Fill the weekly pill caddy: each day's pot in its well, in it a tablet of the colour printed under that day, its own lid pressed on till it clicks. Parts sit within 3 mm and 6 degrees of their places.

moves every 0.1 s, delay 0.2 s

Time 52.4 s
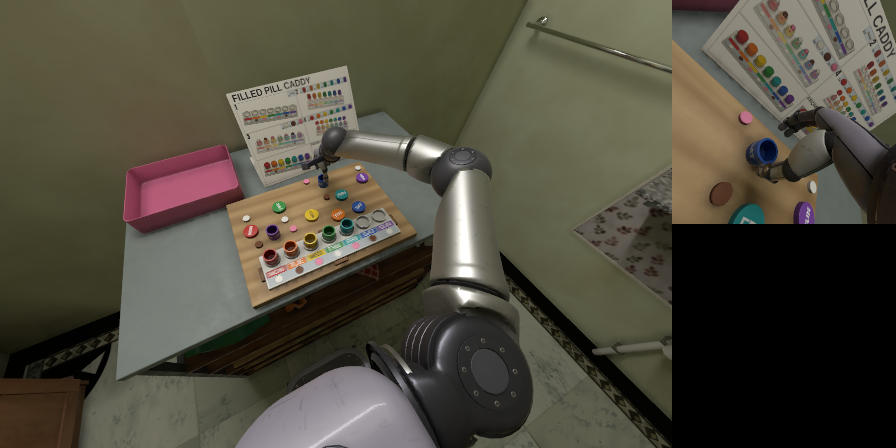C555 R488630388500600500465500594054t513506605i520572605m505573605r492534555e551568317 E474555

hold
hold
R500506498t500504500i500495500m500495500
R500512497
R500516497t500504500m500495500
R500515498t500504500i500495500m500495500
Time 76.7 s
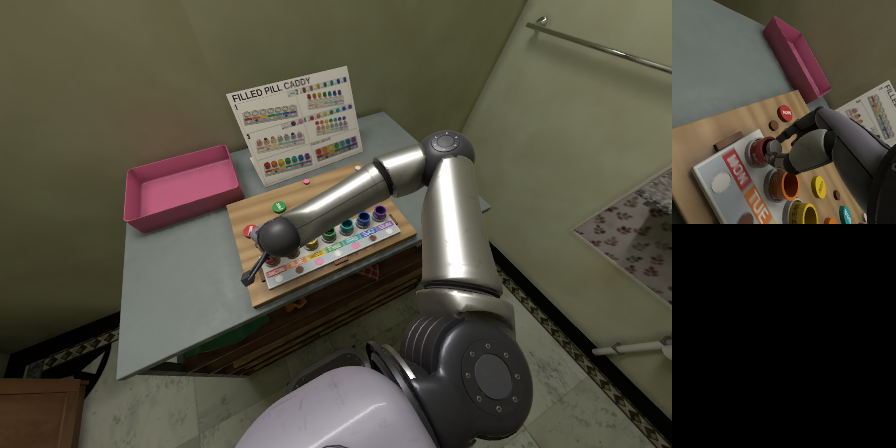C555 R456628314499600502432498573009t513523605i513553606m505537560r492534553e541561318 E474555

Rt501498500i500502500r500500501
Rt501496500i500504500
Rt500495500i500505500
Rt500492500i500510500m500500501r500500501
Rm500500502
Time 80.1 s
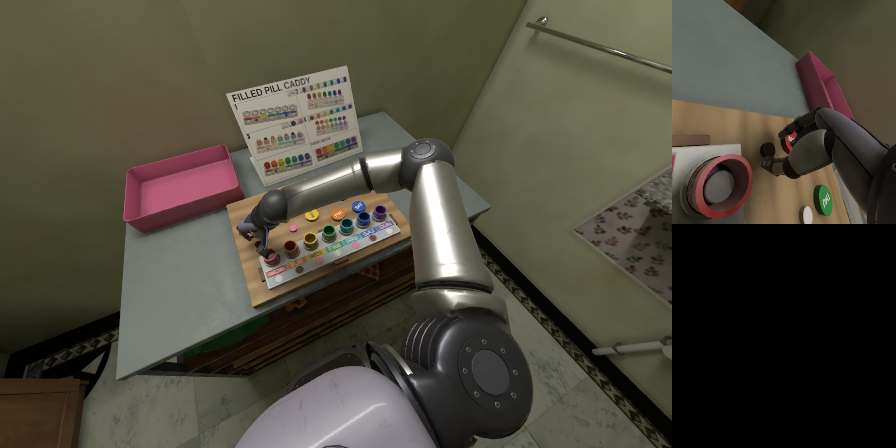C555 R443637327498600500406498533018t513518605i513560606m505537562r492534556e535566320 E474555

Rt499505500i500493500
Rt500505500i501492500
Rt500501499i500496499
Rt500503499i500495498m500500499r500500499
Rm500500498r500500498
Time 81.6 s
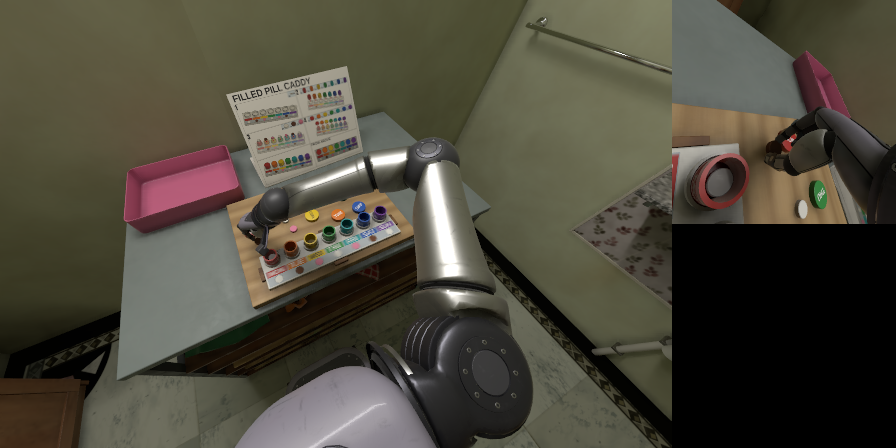C555 R446631326498600500408498539010t512522605i513552606m505537560r492534553e541562319 E474555

R534481489500523500500
R534489490500524499500t502504499i500497499m500500499
R533497490500523499500
R531502490500522499500
R526508491500518500500
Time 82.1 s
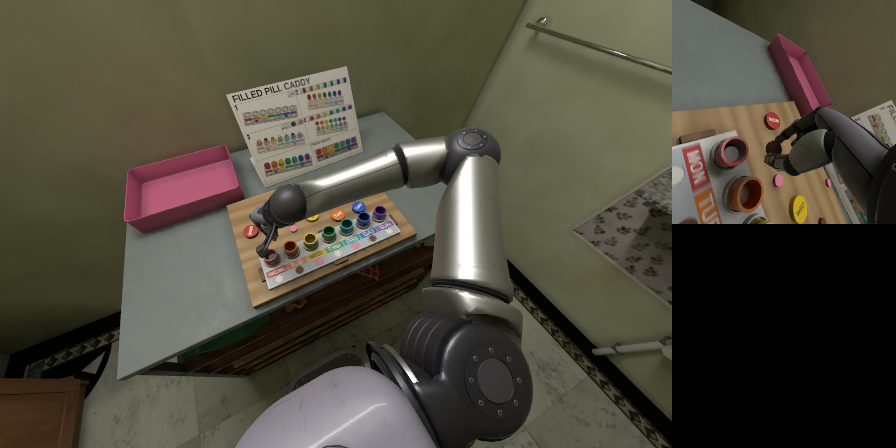C555 R459621322498600501423498564010t513522605i513552606m505537559r492534553e551558316 E474555

R521512493500514500500e510509498
R513513495500509500500e506511500
R506512497
R502508499500502499500t499503499
hold
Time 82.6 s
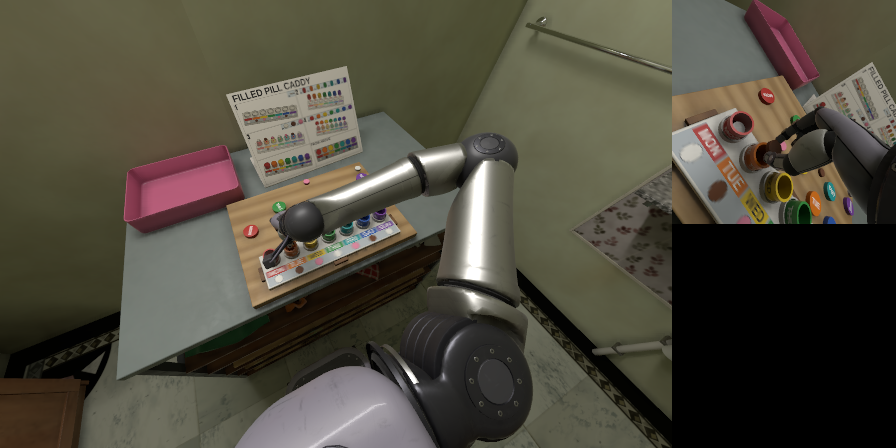C555 R468624320498600501439498579010t514522604i513552606m505537559r492534553e555560315 E474555

hold
hold
hold
R499502499
R498504499
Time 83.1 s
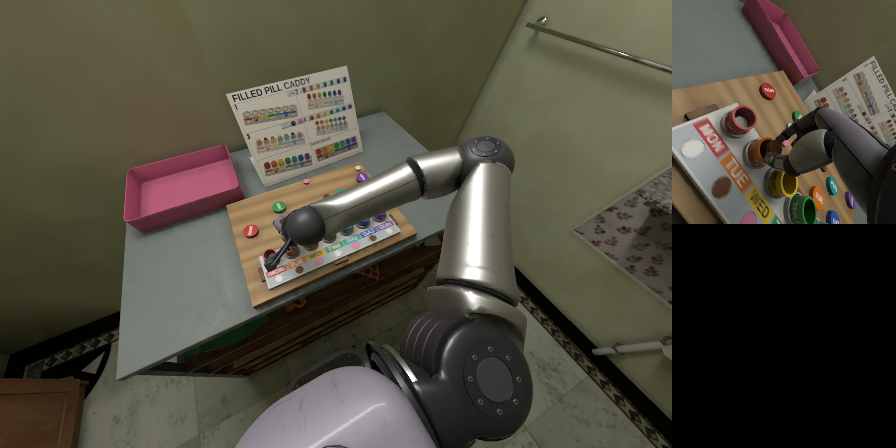C555 R468626320499600501440498580010t513522604i513552606m505537559r492534553e555561315 E474555

R498504500
R499503500
hold
hold
R499500499
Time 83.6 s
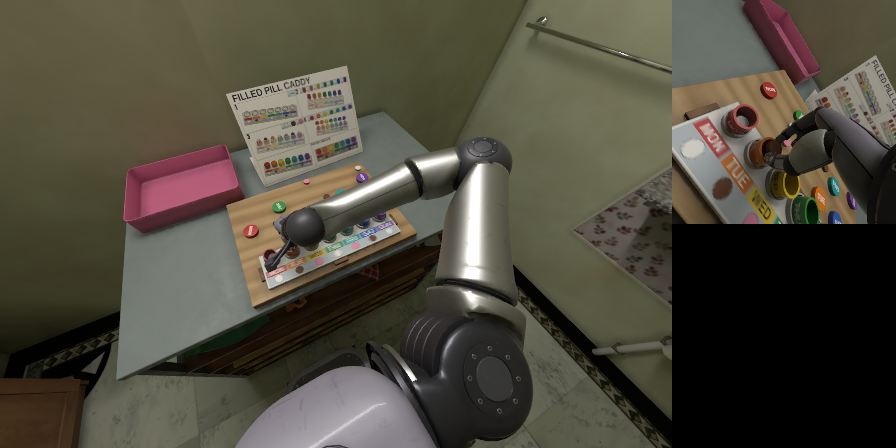C555 R468627320499600501440499580010t513522604i513552606m505537559r492534553e554561315 E474555

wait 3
Rt500502500i500498500
Rt500501500i500499500
Rt500499500i500501500
Rt500498500i500502500
Rt500496500i500504500
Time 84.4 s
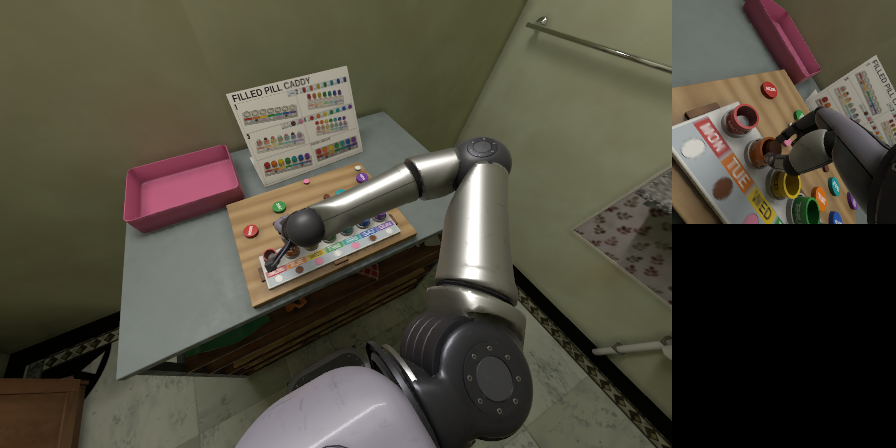C555 R468627320499600501440498580011t513521604i513553606m505537559r492534553e554561315 E474555

Rt500495500i500505500
Rt500492500i500511500m500500502r500500501
Rt500496500r500500502
hold
Rm500500502r500500502
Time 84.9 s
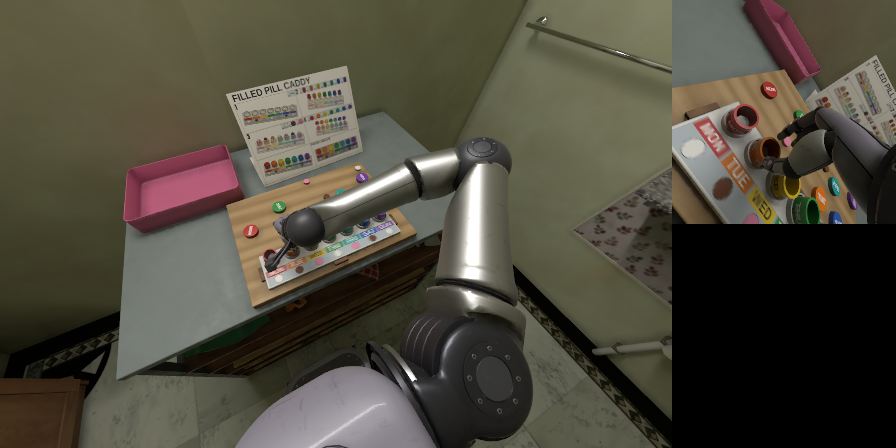C555 R468627320499600501440498580023t513514604i513563606m505537560r492534554e554561315 E474555

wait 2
R499499499
R499495501500501500500
R499491503500503500500
R499488509501507500500
R498489515500511500500
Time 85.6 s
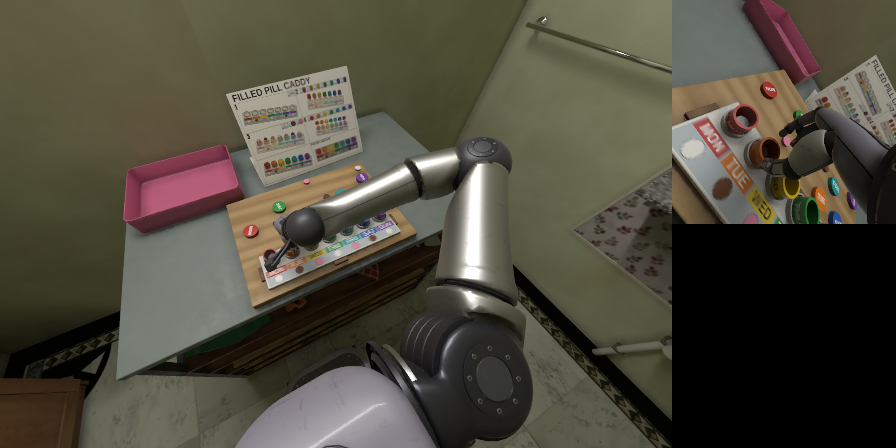C555 R468626320499600501440498580024t513514604i513565606m505537562r492534555e554561315 E474555

R497492523500515500500
R496496528500518500500
R497501531500521500500
R497506532501521500500
R497512530501521500500
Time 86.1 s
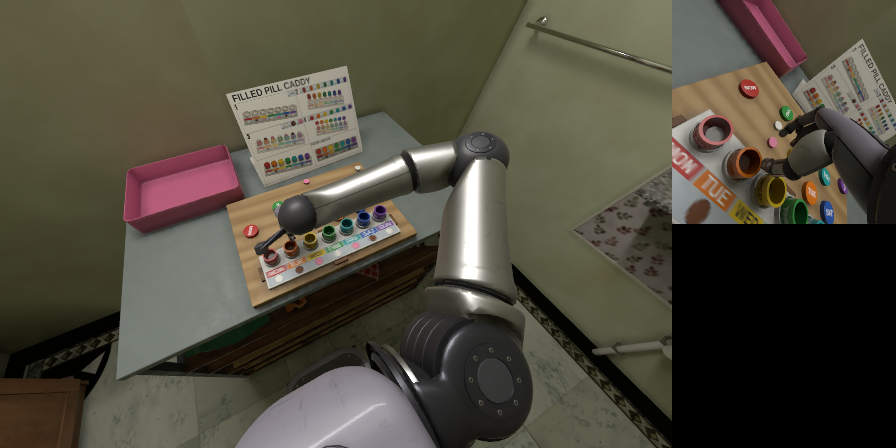C555 R467624329499600501457499590024t513514604i513565606m505537562r492534556e551559316 E474555

R497518528501519500500
R498524522500515500500e483515506
R498527515500510500500
R499523508500506500500
R499517503
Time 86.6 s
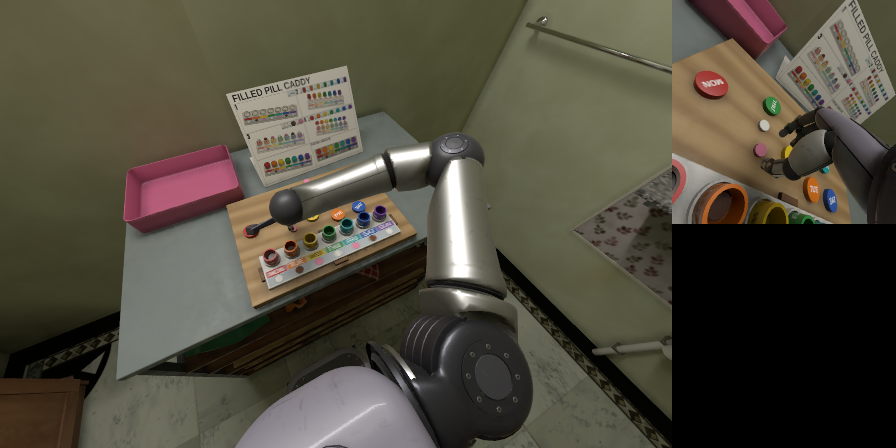C555 R467631339499600501479499598024t513514604i513565606m505537562r492534556e544563318 E474555

R499509500
hold
hold
R500500499
hold
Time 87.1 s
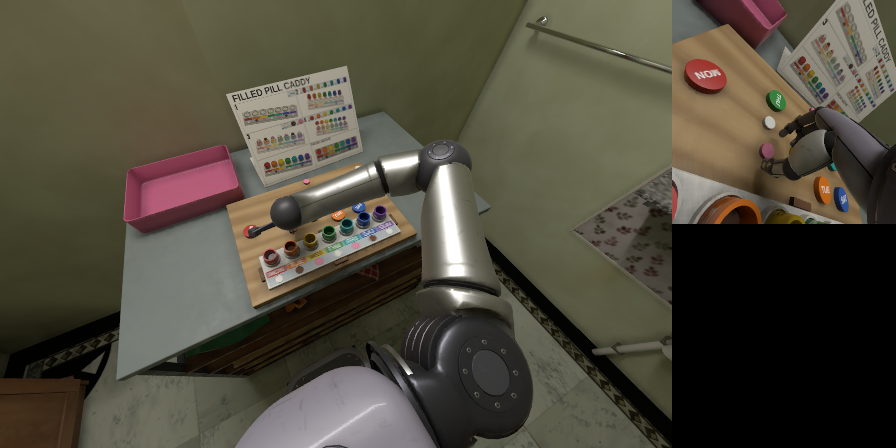C555 R467636340499600502482498598024t513514604i513565606m505537562r492534556e542565319 E474555

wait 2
R500505498t500504500i500495499
R500509498t500505500i500494499
R500512498t500505500i500494500
R500511498t500504500i500496500
Rt500504500i500496500
Rt500504500i500495500
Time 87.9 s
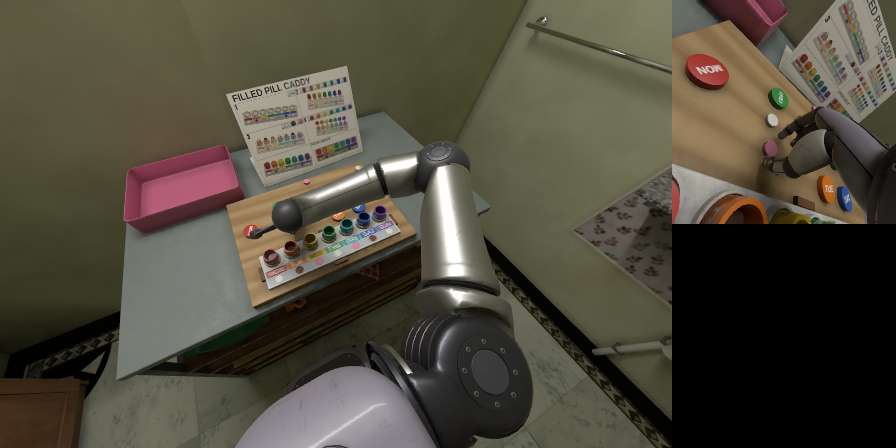C555 R467638340499600502482498598017t513519604i513559605m505537562r492534556e542567319 E474555

R499501499t500504500i500495500
Rt500504500i500495500
Rt500504500i500495500
Rt500502499i500497499
Rt500502499m500500499r500500498
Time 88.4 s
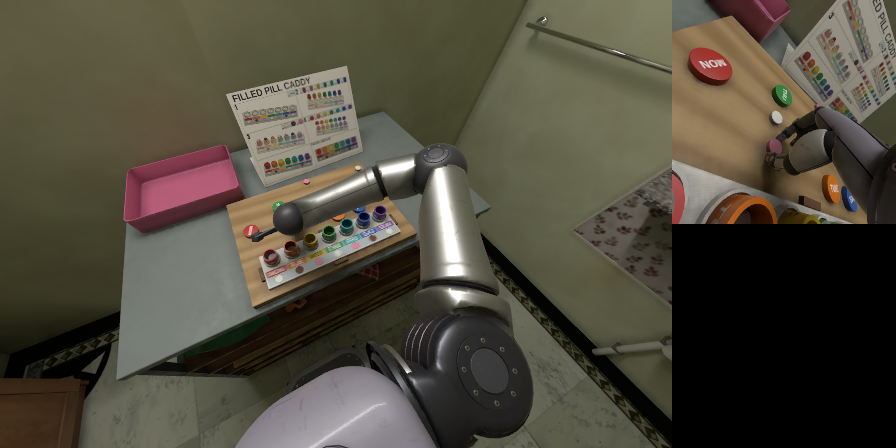C555 R467640340499600502482498598009t513523605i513554606m505537562r492534556e542567319 E474555

Rm500500498
R500496499r500500498
R500491499
R501482498501499499500
R503473496501497499500
R509465489500493500500
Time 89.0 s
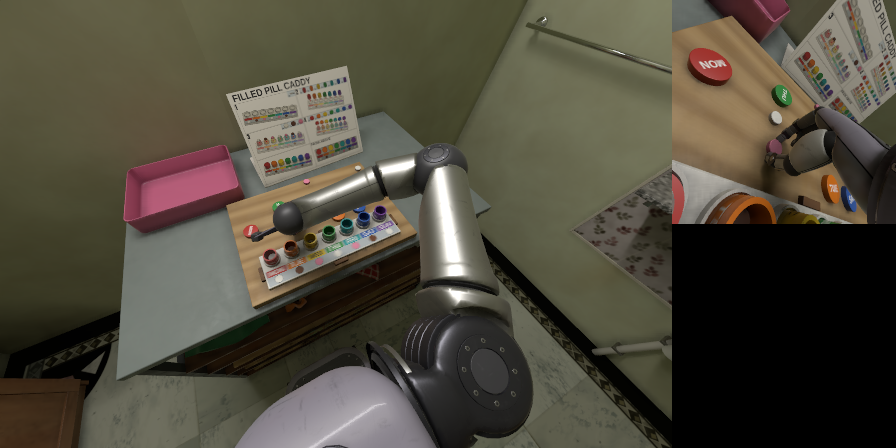C555 R467638340499600502482498598010t513523604i513553605m505537560r492534553e542566319 E474555

R516461482500488500500e535486490
R522465476500484500500e543488486
R525473473500481500500e546494484
R525482473500481500500
R523489474500482500500
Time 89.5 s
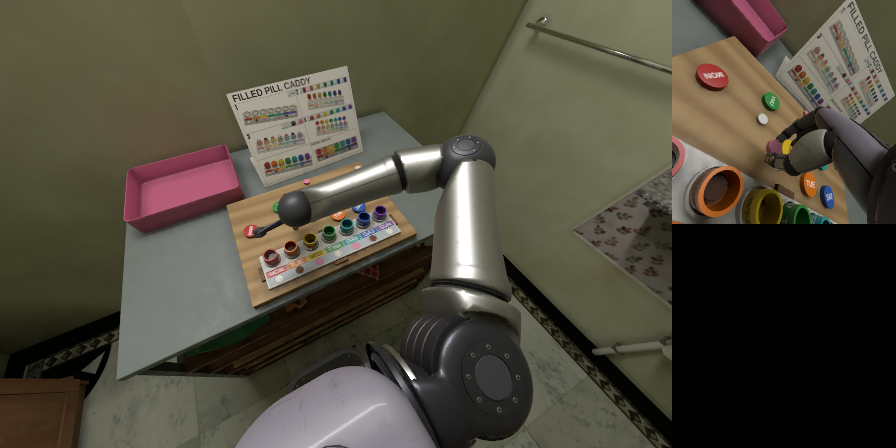C555 R472626335499600502469498595010t513523604i513553605m506537560r492534553e554560315 E474555

R520498478500485499500
R515505483500488499500
R509509489
R504510494
hold
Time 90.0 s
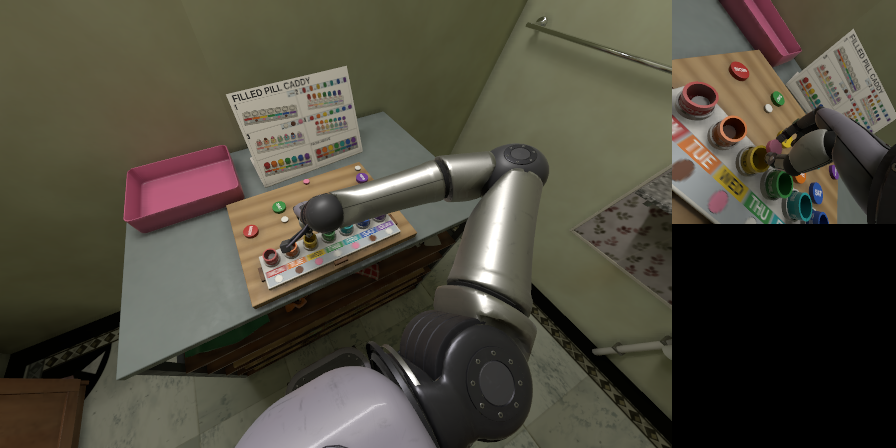C555 R480624327499600502450498586010t513523604i513553605m506537560r492534553e566562310 E474555

R500504499
hold
hold
hold
R499502500
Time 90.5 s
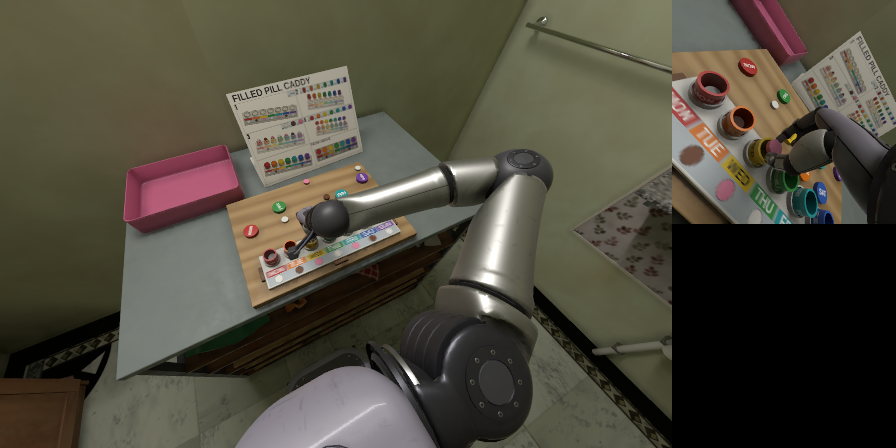C555 R481626326500600502448498585010t513523604i513553605m506537560r492534553e567563310 E474555

R499503501
R499504500
R499503500
hold
hold
hold
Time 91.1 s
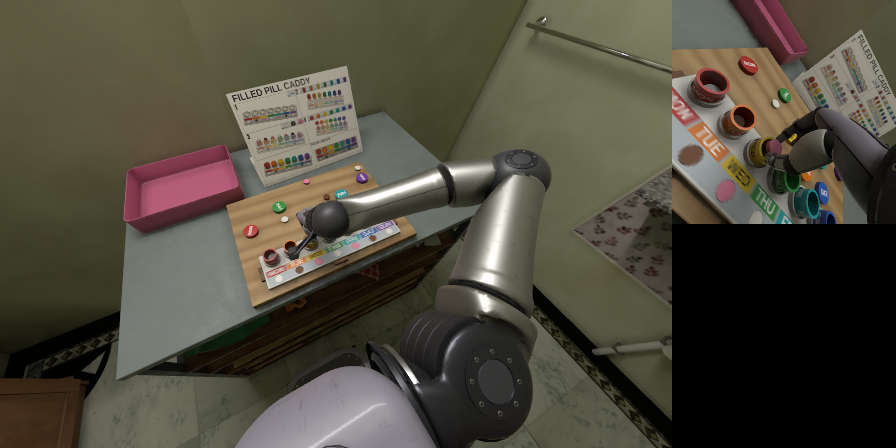C555 R481627326500600502448498585010t513523604i513553605m506537560r492534553e567563310 E474555

Ri500499500m500500499r500500499
R499499500t500501500r500500499
R498495501500499501500t500499500i500501500m500500501r500500501
R496491503500497501500t500497500i500502500m500500501r500500501
R491489508500493501500t500496500i500504500
R485489514500489500500t500495500i500505500
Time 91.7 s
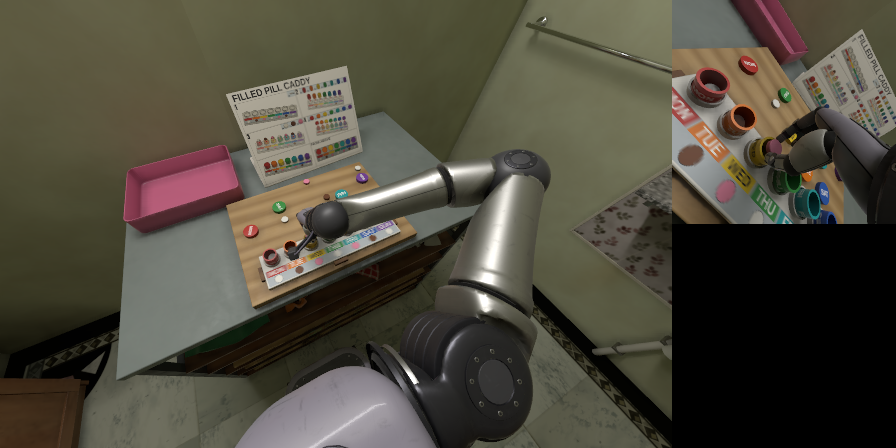C555 R481627326499600502448498585011t513522604i513554605m506537560r492534553e567563310 E474555

R479492520500484500500t500494500i500509500m500500501r500500501
R474494525500481500500t500495500e485498507
R472498527500479500500r500500501
R472501528500479500500m500500501r500500501
R471504528500478500500
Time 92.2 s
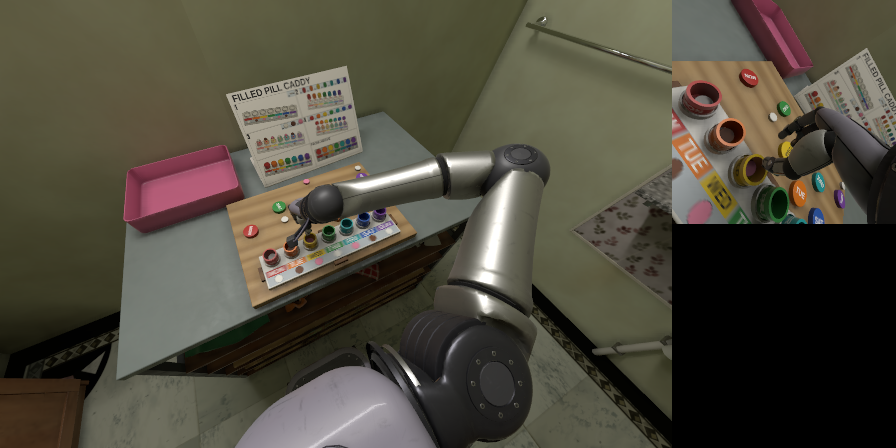C555 R474624333499600501433498575023t512515604i513564605m506537561r492534554e563561312 E474555

R471507528501478501500
R472512527501479501500
R475518525501481501500
R480522520501485500500
R486525514501489500500
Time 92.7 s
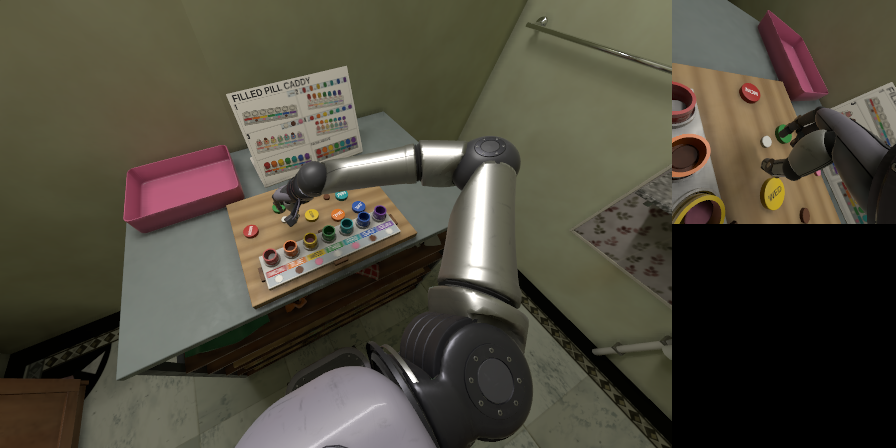C555 R463627345499600500414499550024t512514604i513564605m506537562r492534555e553561316 E474555

R492522508
R496516503
R498509500
hold
hold
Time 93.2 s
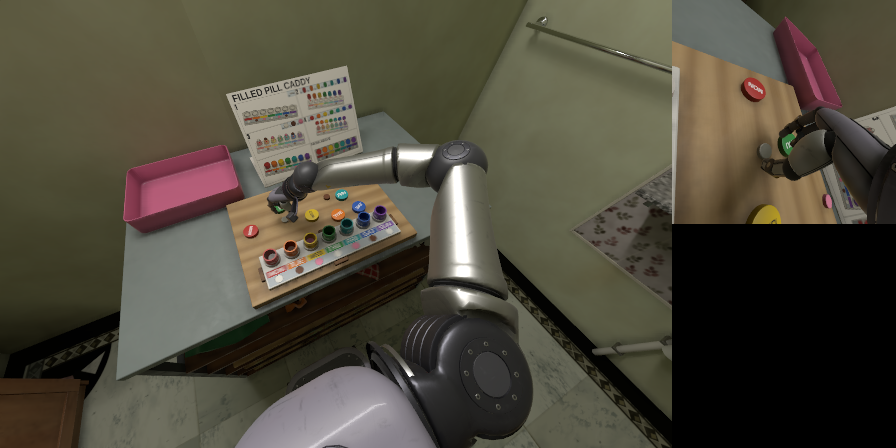C555 R459635349499600501409498542024t512514604i513564605m506537562r492534555e547565318 E474555

hold
R500500499
hold
R500500499t500505500i500496500
R500505499i500495500
R501509498t500505500i500495500
R501512498t500504500i500495500
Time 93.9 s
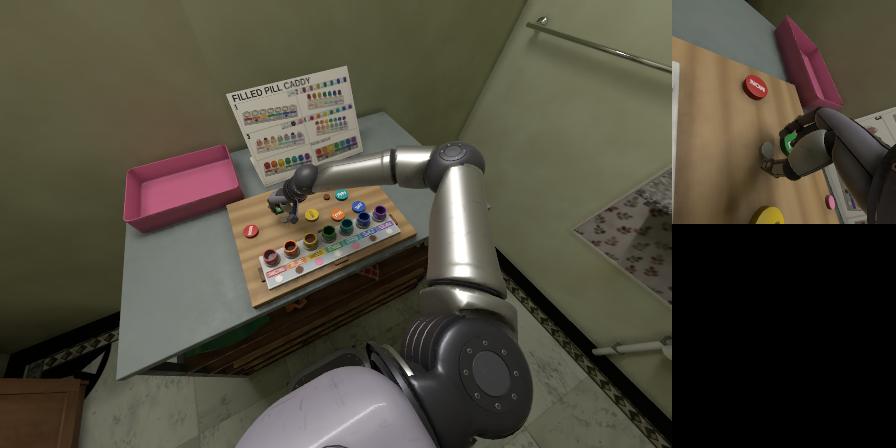C555 R459636349498600501409498542021t512516604i513563605m506537562r492534555e547565318 E474555

R501511498t500504500i500495500
R500507499t500504500i500495500
Rt500504500i500495500
Rt500504500i500495500
Rt500499500
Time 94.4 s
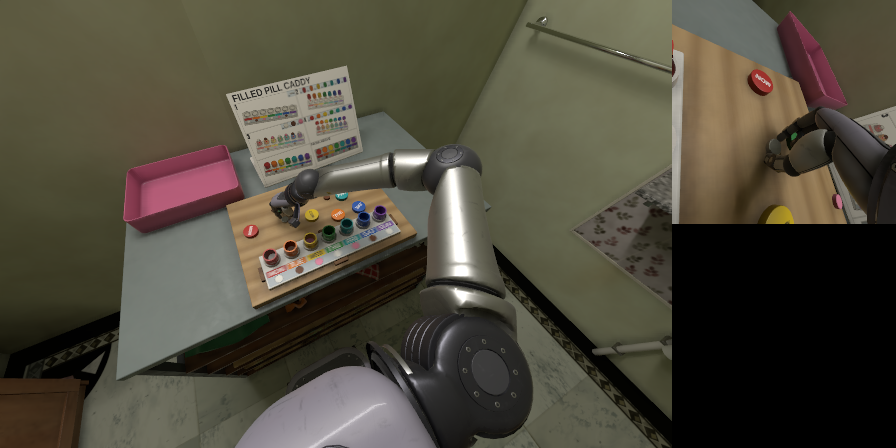C555 R460640349498600501409498542011t513523605i513555606m506537562r492534555e547567318 E474555

Rt500502499i500497499m500500499
Rm500500498r500500499
R500496499t501506499i501496499r500500498
R502490498500501500500t500505499m500500498
R508482495500505500500
R516474490500510500500e524489492
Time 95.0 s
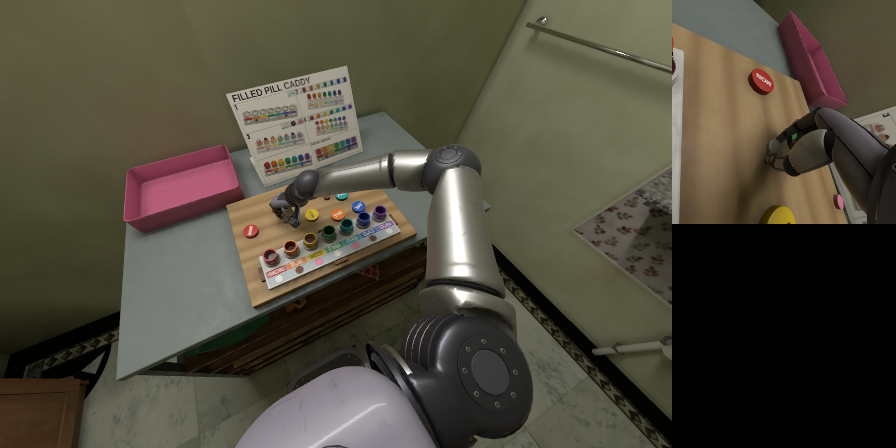C555 R460639349499600501409498542009t513523604i513553606m506537560r492534553e547567318 E474555

R527470485500516500500e534489488
R535469481500521500500e542491484
R541471479500525500500
R543475478500526500500
R543478477500527500500
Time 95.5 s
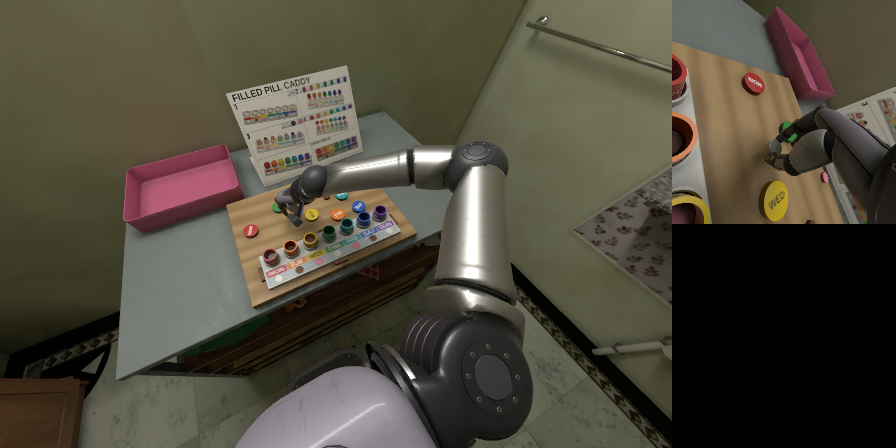C555 R468630344499600501418498557009t512523604i513553606m506537560r492534553e559563313 E474555

R543482477500526500500
R542487478500525500500
R539492480500523499500
R533500483499520499500
R526506486499516499500
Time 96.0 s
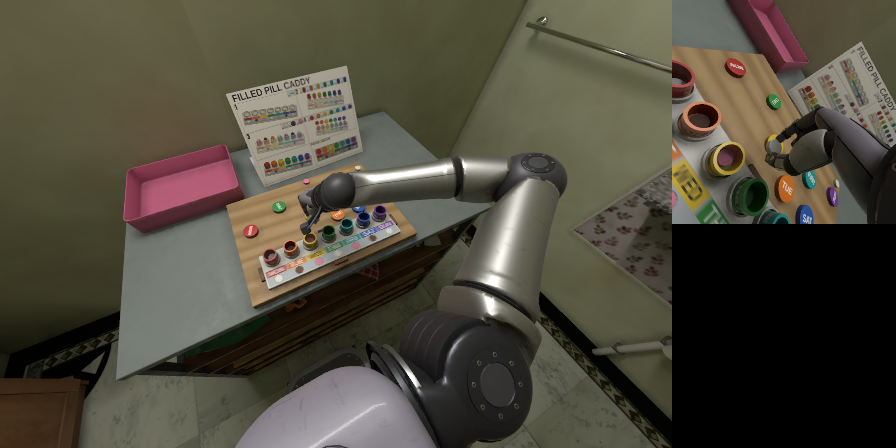C555 R485623336498600502442497581009t512523604i513553606m506537560r492534553e574563305 E474555

R516511491
R508512495500505499500
R503509498
hold
hold
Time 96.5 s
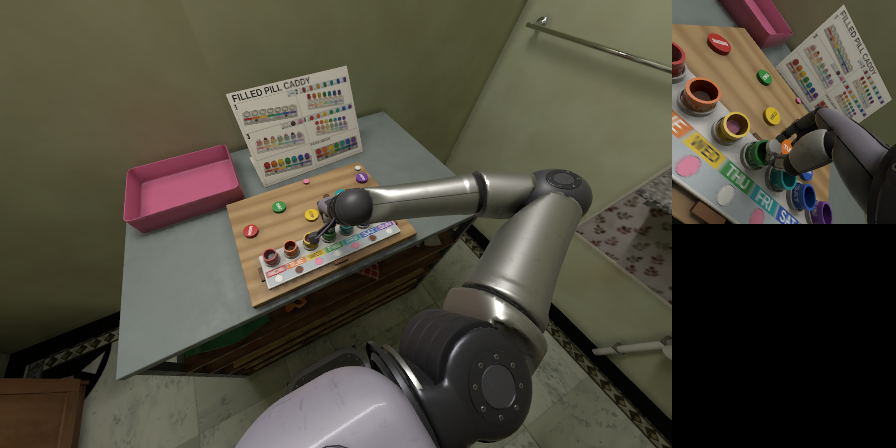C555 R493625332499600502457498590009t512523604i513553606m506537560r492534553e578566302 E474555

R499500499
hold
Rt501504500r500501499
R499500499
R498501500
R498503500
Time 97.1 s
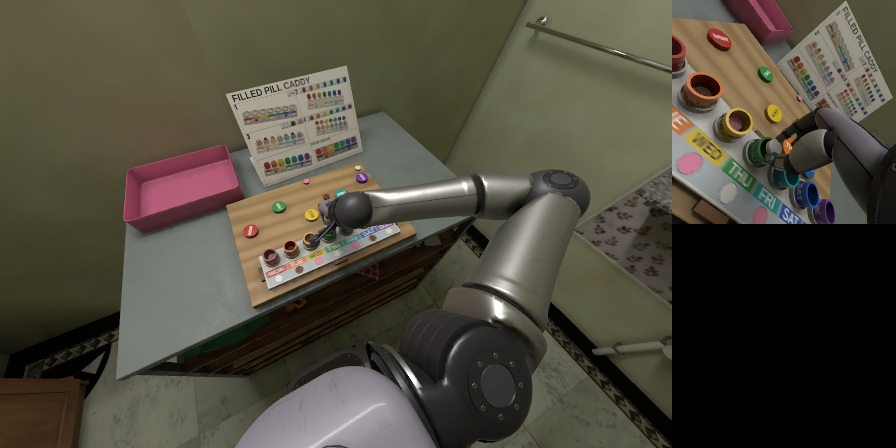C555 R494626332500600502457498590009t513523605i513553606m506537560r492535552e578566302 E474555

R498504500
hold
hold
hold
hold
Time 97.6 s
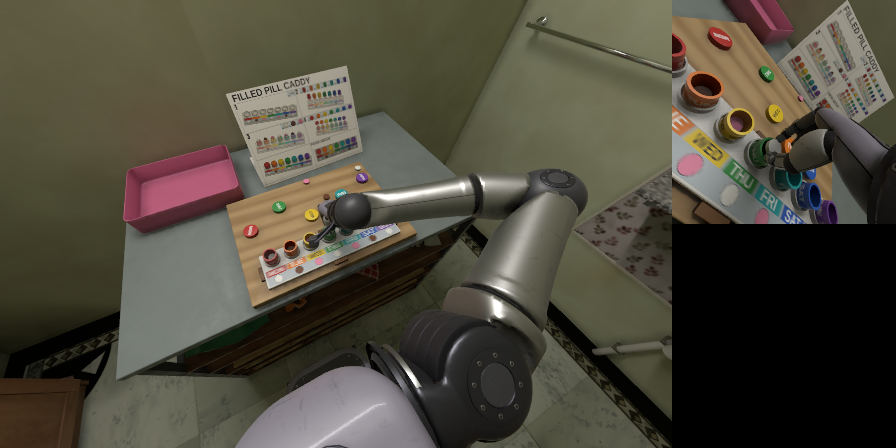C555 R493627332500600502457498590009t513523605i513553606m506537560r492535552e577566303 E474555

Rt500502500i500498500
Rt500501500i500499500
Rt500498500i500501500
Rt500497500i500503500
Rt500496500i500504500
Rt500493500i500508500m500500501r500500501
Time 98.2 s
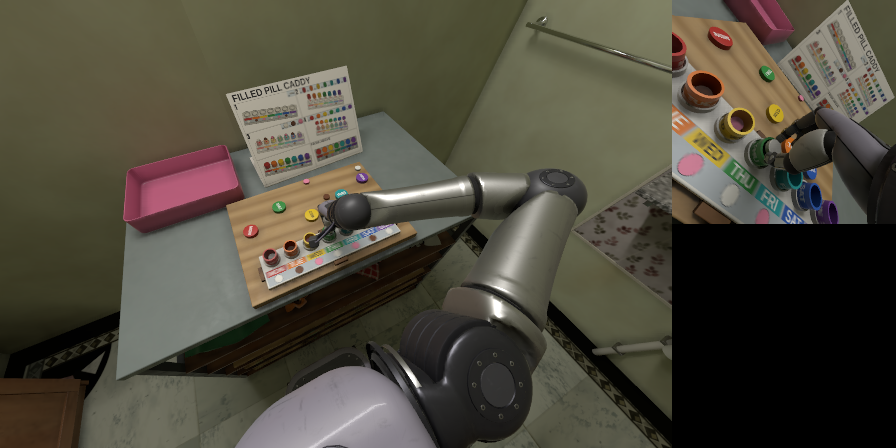C555 R493627332500600502457498590012t513521605i513554606m506537560r492535552e577566303 E474555

Rt500493499i500509499r500499502
Rm500500502
Rr500499502
Rt500499500
R499497501m500500501r500500501
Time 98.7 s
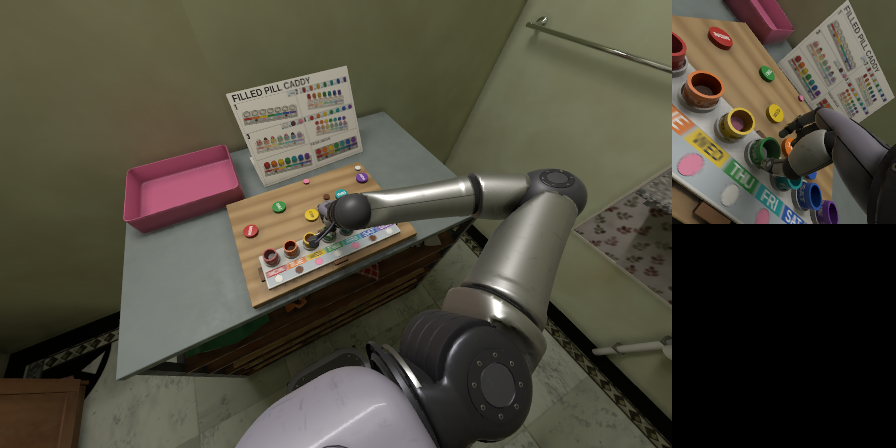C555 R493627332500600502457498590025t513514604i513565605m506537561r492534555e577566303 E474555

R498492503
R495487511
R491485522
R486486536
R481490549e477492516
R478493558
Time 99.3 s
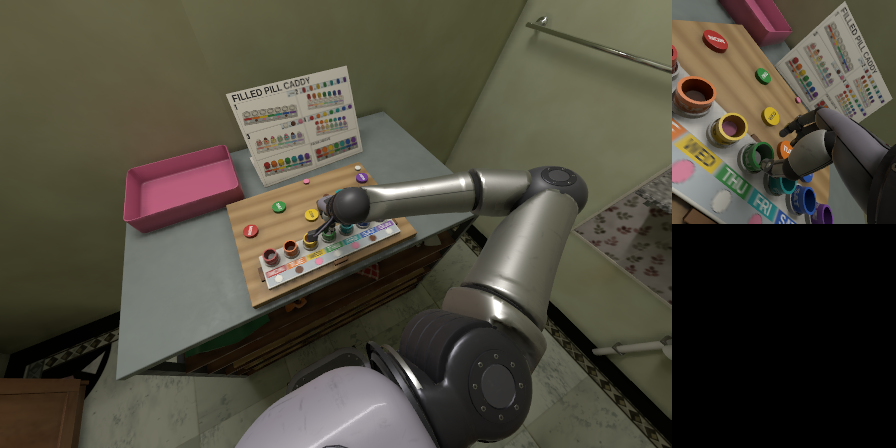C555 R491623338500600501457499590025t513513604i513565605m506537562r492534555e575564304 E474555

R477498562
R476500563
R476504564
R476506564501500501500
R477510563
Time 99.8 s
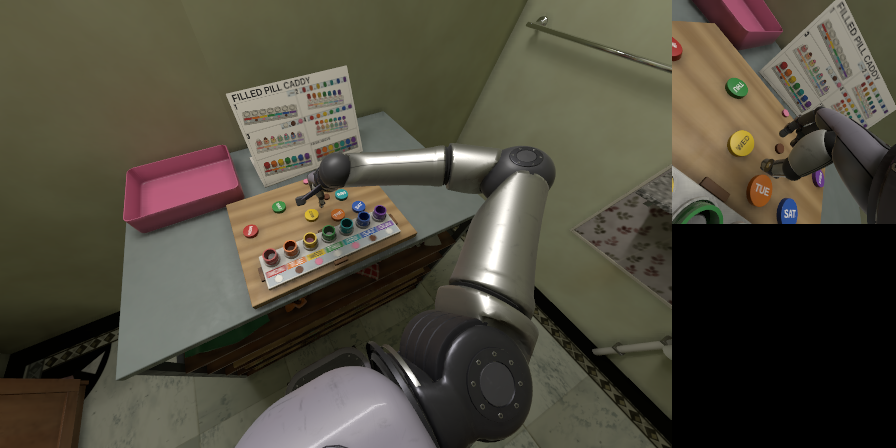C555 R484622359500600501457499590025t513513604i513565605m506537562r492534555e562561312 E474555

R478513561e453513517
R479518556e452519515
R482522547e456523512
R487525535
R492524522
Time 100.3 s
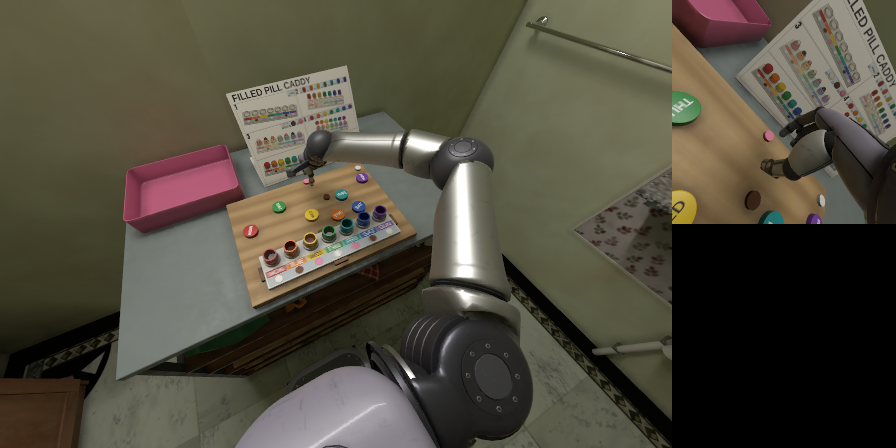C555 R475627383499600501457499590025t513513604i513565605m506537562r492534555e543565319 E474555

R496519511
R498513504
hold
hold
hold
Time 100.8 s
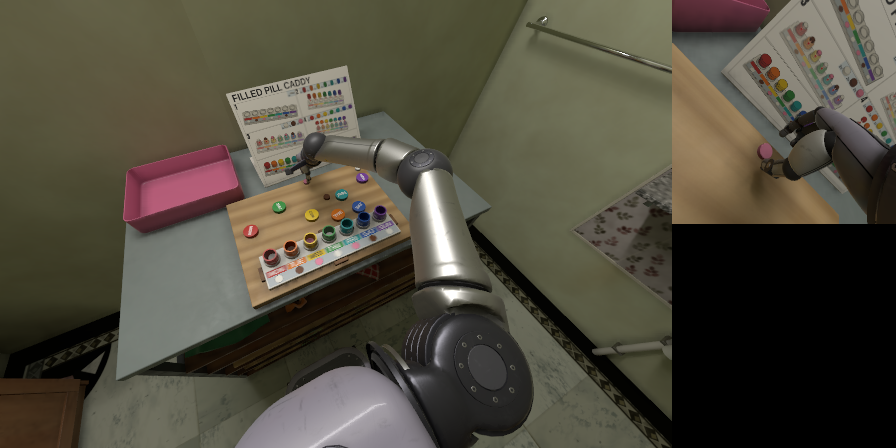C555 R473635390499600501457498590025t513513604i513565605m506537562r492534555e537571320 E474555

hold
hold
R501504498t500505500i499496500
R502509497
R502512497t500505500i500496500
R501511497t500505500i500496500
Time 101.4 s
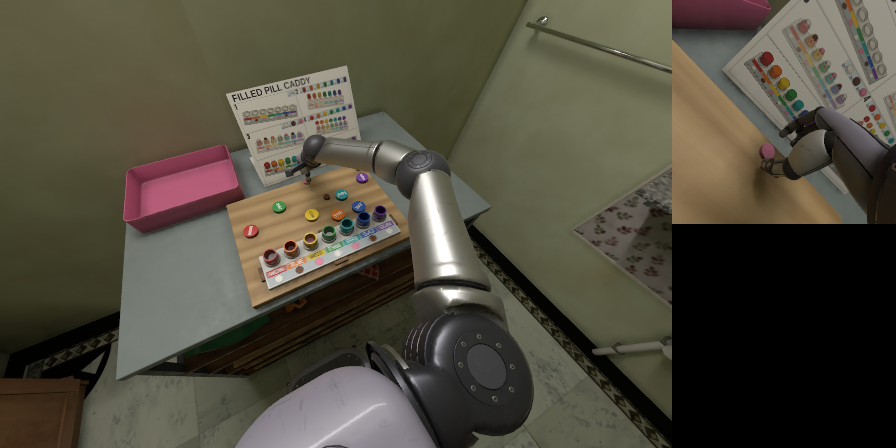C555 R473637390499600502457498590021t513516605i512562605m506537562r492534555e537571320 E474555

R500507498t500504500i500496500
Rt500504500i500496500
Rt500504500i500496500
Rt500505500i500496500
Rt500505500i500496500
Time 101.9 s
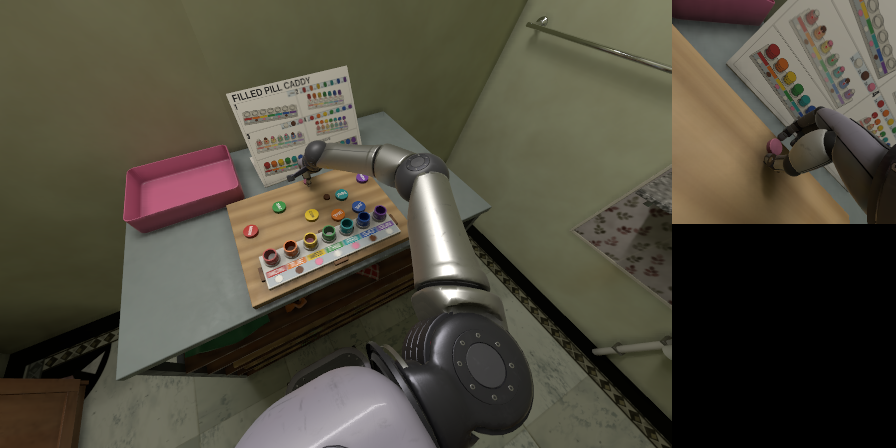C555 R473640390499600502457498590013t513522605i513557605m506537562r492534555e537572320 E474555

Rt500505500i501496500
Rt500502500i500499500
Rt500503499i500497499m500500499r500500499
R500496499t500505499i500495499m500500498r500500498
R501492497
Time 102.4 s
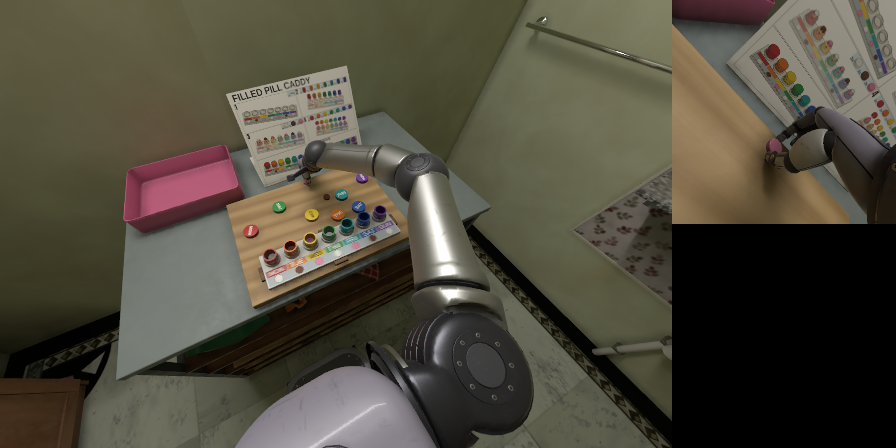C555 R473640390499600502457498590009t513524605i513555605m506537562r492534555e537572320 E474555

R506484490m500500498
R512477480500501500500
R520472466500502500500
R527469455500503500500
R532470447500503500500
